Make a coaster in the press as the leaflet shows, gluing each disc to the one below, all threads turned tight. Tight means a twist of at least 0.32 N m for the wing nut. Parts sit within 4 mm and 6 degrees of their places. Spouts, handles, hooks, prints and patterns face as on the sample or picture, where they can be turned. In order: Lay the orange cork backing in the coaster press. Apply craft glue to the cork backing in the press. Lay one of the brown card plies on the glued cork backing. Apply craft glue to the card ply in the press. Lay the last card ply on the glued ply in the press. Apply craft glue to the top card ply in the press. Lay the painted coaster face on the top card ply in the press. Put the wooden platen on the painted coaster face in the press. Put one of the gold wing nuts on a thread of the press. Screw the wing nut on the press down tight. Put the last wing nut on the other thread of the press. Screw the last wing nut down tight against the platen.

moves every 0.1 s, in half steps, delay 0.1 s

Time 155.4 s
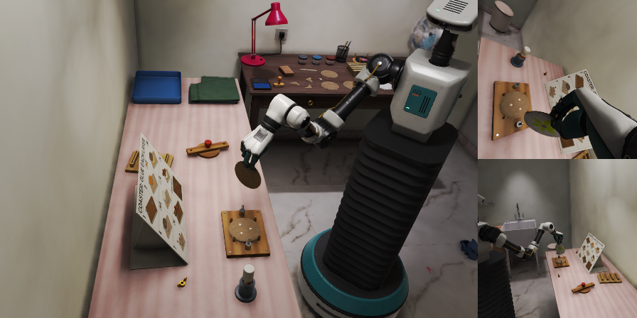C538 R526711513482598511440498420000t515541623i524552625m506553625r489543556l478542551e598711568

hold
hold
R504496500
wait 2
R506500495510486505500
R509506489517474510500
R512510483521466512500
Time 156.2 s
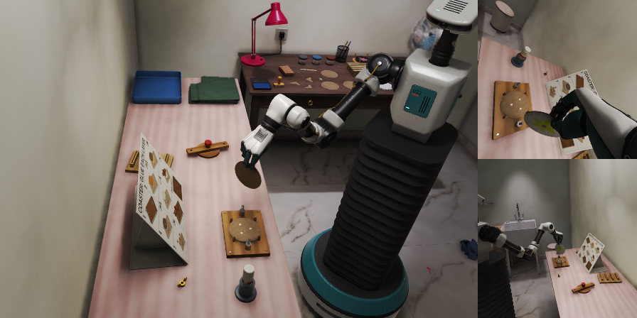C538 R526712513481597512442499419000t515541623i524552625m506553625r489543556l478542551e598711568

R510512483523466512500
R510510483523464512500
R509510485523464512500
R511510487521464512500
R511512487521466510500
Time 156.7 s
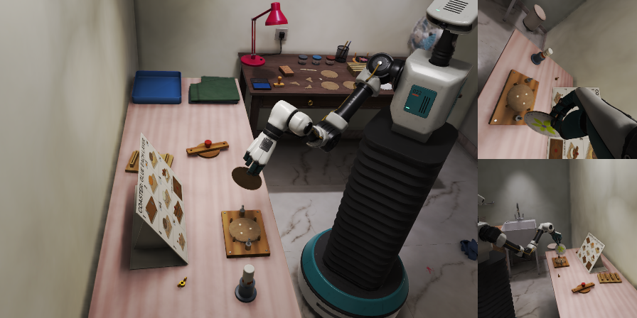C538 R528715509467592522467511406000t515541623i524552625m506553625r489543556l478542551e601710562

R511512485521466510500
R511512485521466510500
R509512485521464512500
R509512487521464512500
R509512487521466512500
